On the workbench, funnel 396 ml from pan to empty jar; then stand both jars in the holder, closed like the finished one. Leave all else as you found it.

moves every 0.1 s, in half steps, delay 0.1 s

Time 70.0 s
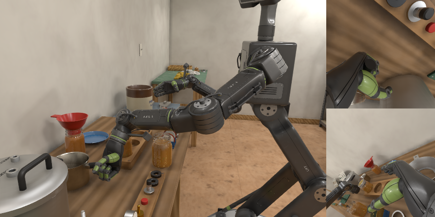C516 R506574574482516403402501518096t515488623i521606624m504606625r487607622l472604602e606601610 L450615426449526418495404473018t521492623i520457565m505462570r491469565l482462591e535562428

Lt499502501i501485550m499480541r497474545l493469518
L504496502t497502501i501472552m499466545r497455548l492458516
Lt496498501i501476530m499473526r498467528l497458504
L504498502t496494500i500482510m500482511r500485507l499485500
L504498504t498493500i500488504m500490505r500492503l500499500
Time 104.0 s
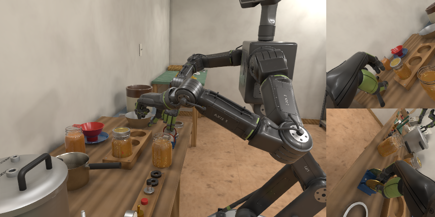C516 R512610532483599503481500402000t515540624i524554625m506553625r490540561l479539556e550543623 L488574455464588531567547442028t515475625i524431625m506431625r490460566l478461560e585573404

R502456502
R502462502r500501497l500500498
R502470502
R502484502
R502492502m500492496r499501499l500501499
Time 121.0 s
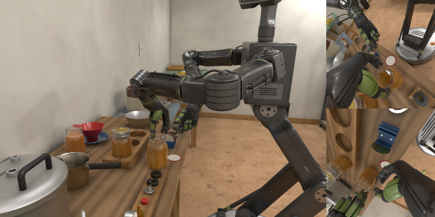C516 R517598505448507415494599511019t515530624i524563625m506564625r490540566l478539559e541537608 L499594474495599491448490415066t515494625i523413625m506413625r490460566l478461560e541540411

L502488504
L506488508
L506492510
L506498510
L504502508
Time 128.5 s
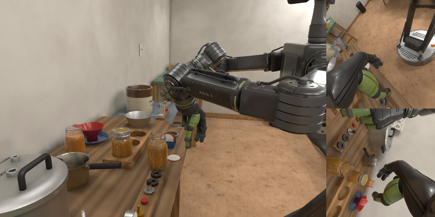C516 R508559481444572541443503418041t515519624i524574625m506574625r490540566l478539559e567539553 L527584431495599491447489416066t515494625i523413625m506413625r490460566l478461560e567537366

R494540532446574471500
R498542532453570472500
R500542530459566474500
R501540526463562476500e509544480
R503536524469556480500
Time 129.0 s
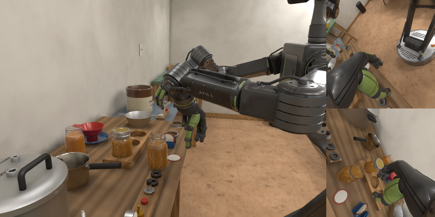C516 R508572489491597522404497472041t515519624i524574625m506574625r490540566l478539559e568552550 L527584431495599491447489416066t515494625i523413625m506413625r490460566l478461560e567537366

R505534522475550481500
R507530520481544485500
R507524516485536487500
R507518512488528491500
R506512508492518494500
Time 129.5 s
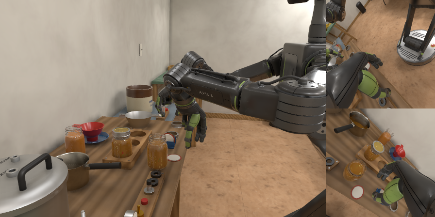C516 R509581493512599501402511513041t515519624i524574625m506574625r490540566l478539559e570560546 L527584431495599491447489416066t515494625i523413625m506413625r490460566l478461560e567537366

R504506506496510496500
hold
hold
R502500502
R502514502e500498506
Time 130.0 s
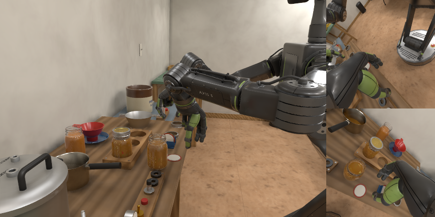C516 R510582493514599497403514520041t515519624i524574625m506574625r490540566l478539559e571562546 L527584431495599491447489416066t515494625i523413625m506413625r490460566l478461560e567537366

R502532502e501496516
R502550502e503498522
R502564502e509510518
R502576502500498500500e514526507
R502582502e518534501
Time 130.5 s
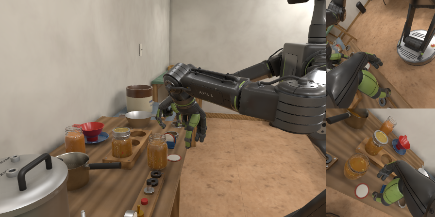C516 R510595493514599497403514520041t515519624i524574625m506574625r490540566l478539559e572563550 L527584431495599491447489416066t515494625i523413625m506413625r490460566l478461560e567537366

R504578502e516532499
R502564502500500502500
R502548502
R502532502
R502516502
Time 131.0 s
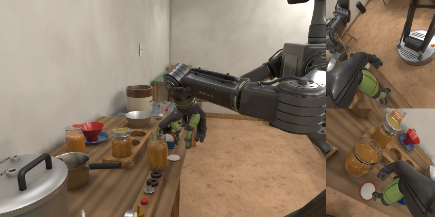C516 R510613493514599498403514519041t515519624i524574625m506574625r490540566l478539559e576570550 L527584431495599491447489416066t515494625i523413625m506413625r490460566l478461560e567537366

hold
hold
hold
R502516504
R502534504
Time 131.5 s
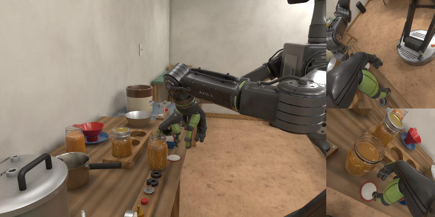C516 R510615493514599497403514519041t515519624i524574625m506574625r490540566l478539559e577571550 L527584431495599491447489416066t515494625i523413625m506413625r490460566l478461560e567537366

R504542504
R504540502
R502528502
R502516502
R502508502
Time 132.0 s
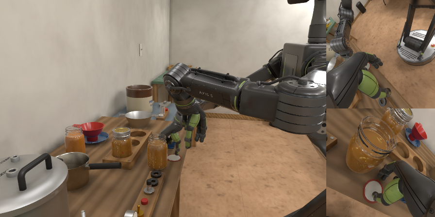C516 R510625494514599497403514519041t515519624i524574625m506574625r490540566l478539559e579575549 L527584431495599491447489416066t515494625i523413625m506413625r490460566l478461560e567537366

R502506502
hold
hold
hold
R504498502i500501500
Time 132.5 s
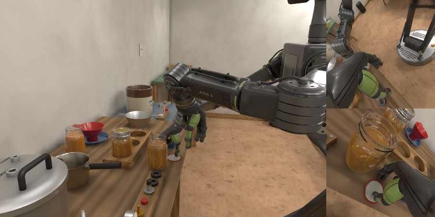C516 R510626494513599497403514519040t515519624i524574625m506574625r490540566l478539559e580576548 L527584431495599491447489416066t515494625i523413625m506413625r490460566l478461560e567537366

R508498500
R516498499
R522498499
R526498499
R528498495
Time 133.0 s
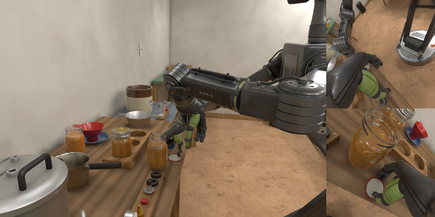C516 R513626493513599497403514519041t515519624i524575625m506574625r490540566l478539559e581577550 L527584431495599491447489416066t515494625i523413625m506413625r490460566l478461560e567537366

R528498495
R524498497
R516498499
R510498501
hold
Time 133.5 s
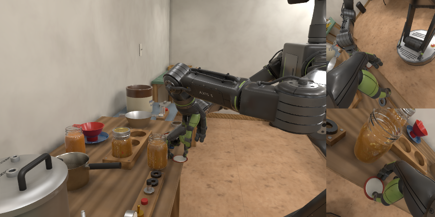C516 R518626492513599497403514519041t515519624i524575625m506574625r490540566l478539559e583579551 L527584431495599491447489416066t515494625i523413625m506413625r490460566l478461560e567537366

hold
Ri500499500
R502494500t500504500i500496500m500496500
R502476500e490486503
R504456500500498504500t500504500i500496500m500496500
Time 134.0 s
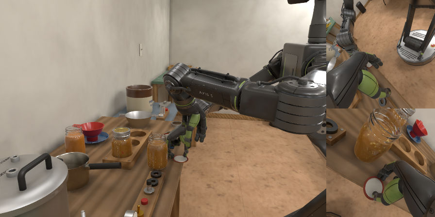C516 R519626492514599497403514519037t515521624i524572625m506572625r490540566l478539559e583579551 L527584431495599491447489416066t515494625i523413625m506413625r490460566l478461560e567537366

R516454501499494522500t500503500i500496500m500496500
R530462500498490540500t500503500
R540474502497486550500t500499500i500501500m501500500
R544486502495484556500t500508499i500496500m500496499r500500499l500500499
R546498502495484558500t499502500i500499500m500499500r499500500l501500500e563530551
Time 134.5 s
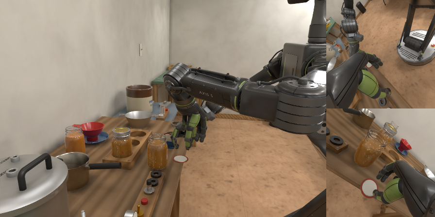C516 R524616492483598496402483511030t516524624i524569625m507568625r490540566l478539559e588580560 L527584431495599491447489416066t515494625i523413625m506413625r490460566l478461560e567537366

R546506500495484560500t500509498i499495499m500495499r500500499l501500499e564530545
R544512500495484560500t500498501i500501500m500501501r500500501l500500501
R544518502495482560500
R544524502497482560500e567528521
R544530502497484560500e553522509
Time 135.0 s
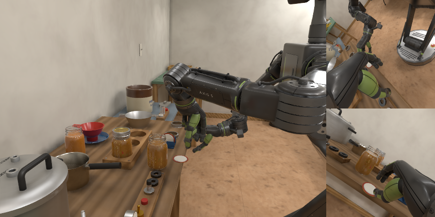C516 R533618492435574486425434499025t515527624i524567625m506567625r490540566l478539560e606589571 L527584431495599491447489416066t515494625i523413625m506413625r490460566l478461560e567537366

R544534500495484560500e538520496
R542540500495482558500e521522483
R536544500497484552500e506522470
R530540500496486544500
R524530499498488534500
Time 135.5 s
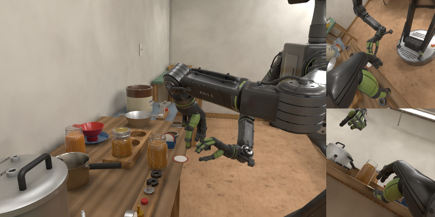C516 R542627491409532473469405494026t515526625i524567625m506567626r490540566l478539560e614595569 L527584431495599491447489416066t515494625i523413625m506413625r490460566l478461560e567537366

R518522499499492524500
R510510499499496512500
hold
hold
hold
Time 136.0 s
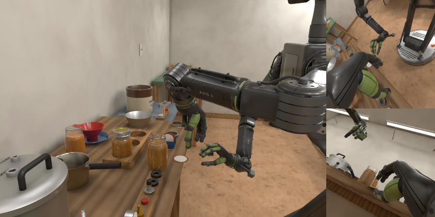C516 R545630491407517468484402494026t515526625i524567625m506567626r490540566l478539560e614598562 L527584431495599491447489416066t515494625i523413625m506413625r490460566l478461560e567537366

R491494518
R477490529
R459494520
R444502503
R445504491
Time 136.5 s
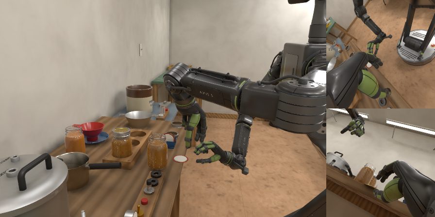C516 R538630495407518468483402494026t515526625i524567625m506567626r490540566l478539560e612596564 L527584431495599491447489416066t515494625i523413625m506413625r490460566l478461560e567537366

R457504486
R469504490
R478502493
R490500499
hold
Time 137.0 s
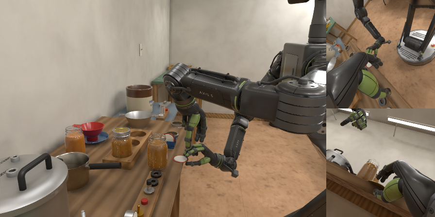C516 R528631492407518468484402494026t515526625i524567625m506567626r490540566l478539560e606596557 L527584431495599491447489416066t515494625i523413625m506413625r490460566l478461560e567537366

hold
R502498500
Rt500506500i500496500m500495500
hold
Rt500506500i500496500m500494500
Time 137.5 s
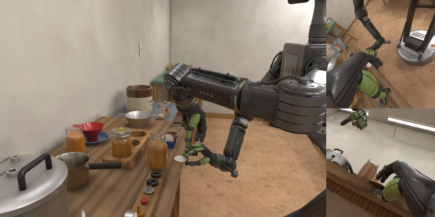C516 R528631492407518468483402494021t515529625i524565625m506564626r490540566l478539560e606596556 L527584431495599491447489416066t515494625i523413625m506413625r490460566l478461560e567537366

Rt500505500i500496500m500494500
Rt500505500i500496500m500494500
Rt500505500i500495500m500494500
Rt500505500i500495500m500494500
Rt500505500i500495500m500499499
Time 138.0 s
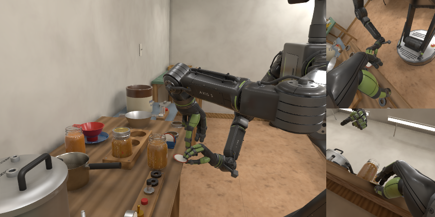C516 R528631492407518468483402494006t515537625i524559625m506557626r490540566l478539560e606596556 L527584431495599491447489416066t515494625i523413625m506413625r490460566l478461560e567537366

Rt500501500i500495500
Ri500495500
Rt500506498i499499499m500495498r500500499
Rt501515495i499497498m499493497r500500497l501500498
Rt502520492i498494497m499490496
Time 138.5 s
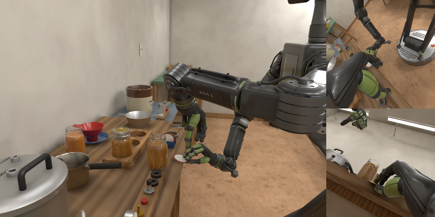C516 R528631492407518468483402494002t515539625i524555626m507556626r490540566l478539560e606596556 L527584431495599491447489416066t515494625i523413625m506413625r490460566l478461560e567537366

Ri498491497m499490496r500500497l501500497
Rt501516494i498490496r500500497
Rm499490495r500500497l501500498
Rr500500497l500500498
Rr500500497l500500498
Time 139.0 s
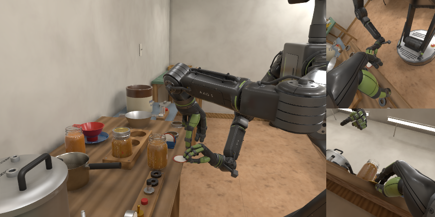C516 R528631492407517468484402494000t515542624i524555625m506556626r490540561l479540556e606596556 L527584431495599491447489416066t515494625i523413625m506413625r490460566l478461560e567537366

hold
Rr500501497l500501498
hold
hold
Rr500501499l500501498
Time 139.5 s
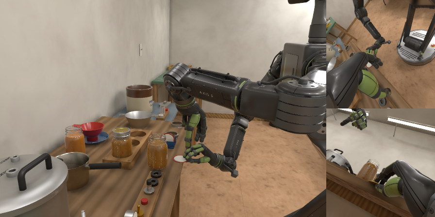C516 R528631492407517468484402494000t515542624i524555625m506556626r490541557l478541553e606596556 L527584431495599491447489416066t515494625i523413625m506413625r490460566l478461560e567537366

hold
R504500502
R510496501m500491496r499501499
R518490499
R526480497
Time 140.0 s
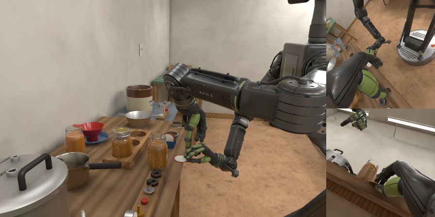C516 R529630491407518468483402494000t515542624i524555625m506555626r490542556l478542551e606596557 L527584431495599491447489416066t515494625i523413625m506413625r490460566l478461560e567537366

R528470497
R528462497
R528456497
R524460497
R518468497
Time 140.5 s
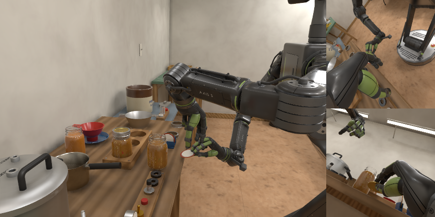C516 R536621490407518468483402494000t515542624i524554625m506555626r490542556l478542551e610595564 L527584431495599491447489416066t515494625i523413625m506413625r490460566l478461560e567537366

R510482499
hold
R502498502
hold
R502494500500500502500
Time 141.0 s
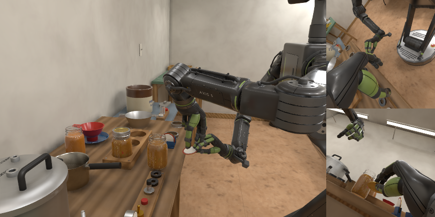C516 R538619490407518468483402494000t515542624i524554625m506555626r490542556l478542551e611594567 L527584431495599491447489416066t515494625i523413625m506413625r490460566l478461560e567537366

R500482502504498504500
R496466502506498504500
R496460504510496505500
R496460502512496505500e485476525
R496460502514496505500
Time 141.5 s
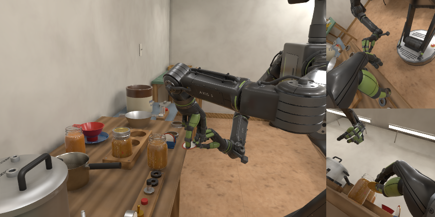C516 R537612490407517467487402487000t515542624i524554625m506555626r490542556l478542551e610591570 L527584431495599491447489416066t515494625i523413625m506413625r490460566l478461560e567537366

R496460502514496507500
R496462502516496507500
R496460502516494507500
R496460502516494509500
R496460502518496509500
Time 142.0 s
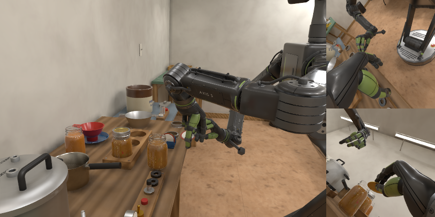C516 R535601490408516466493404472000t515542624i524554625m506555626r490542556l478542551e607585577 L527584431495599491447489416066t515494625i523413625m506413625r490460566l478461560e567537366

R496460502518496509500
R496460504518494509500
R496460502518494509500
R496460502518494509500
R496460502520496509500e487462523
